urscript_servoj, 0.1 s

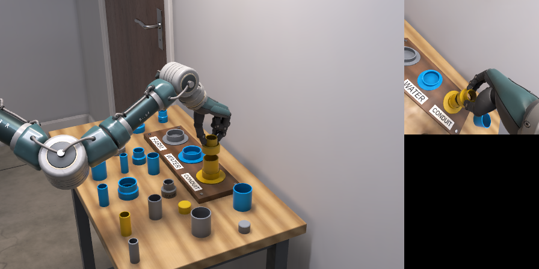R joints 45 55 -20 80 56 -76 2, 622 -429 139, 0 0 -100, 100 1 0, 25, tips 15 26 124, 23 65 125, 6 67 125, -10 43 56, -22 42 51. Torso joints 632. Base. Camera -140 -1386 796, 54 70 -47, 79 -61 -1
servoj([0.7797, 0.9555, -0.3429, 1.3924, 0.9857, -1.3201, 0.0396])
rq_move(189)
set_thumb([0.015, 0.026, 0.124])
set_index([0.023, 0.065, 0.125])
set_middle([0.006, 0.067, 0.125])
set_ring([-0.010, 0.043, 0.056])
set_little([-0.022, 0.042, 0.051])
set_torso([0.632])
set_base([0.000, 0.000, 0.0000])

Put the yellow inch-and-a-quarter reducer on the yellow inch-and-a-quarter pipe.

servoj([0.7724, 0.9547, -0.3426, 1.3918, 0.9846, -1.3127, 0.0394])
rq_move(230)
set_thumb([0.015, 0.040, 0.120])
set_index([0.022, 0.060, 0.123])
set_middle([0.006, 0.059, 0.122])
set_little([-0.021, 0.041, 0.052])
set_base([0.000, 0.000, 0.0005])
